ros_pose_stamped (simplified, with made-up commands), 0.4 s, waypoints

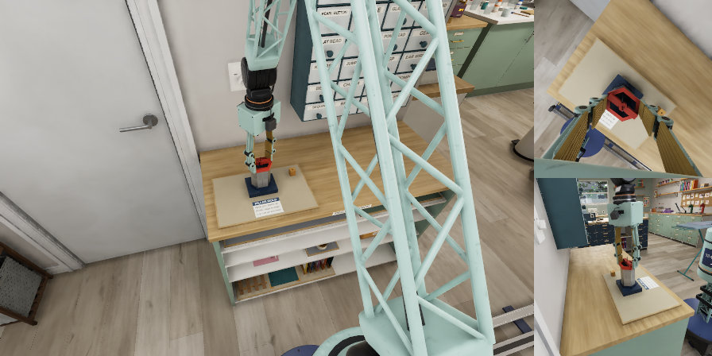R 745 39 157, 0 0 -100, 52 -85 0, 76. Camera 58 190 793, 67 -17 -72, -25 -97 0
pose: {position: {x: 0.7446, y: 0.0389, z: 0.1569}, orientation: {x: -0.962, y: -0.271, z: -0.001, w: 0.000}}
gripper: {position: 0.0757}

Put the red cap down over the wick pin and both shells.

pose: {position: {x: 0.7442, y: 0.0390, z: 0.1557}, orientation: {x: -0.961, y: -0.275, z: 0.001, w: 0.002}}
gripper: {position: 0.0980}
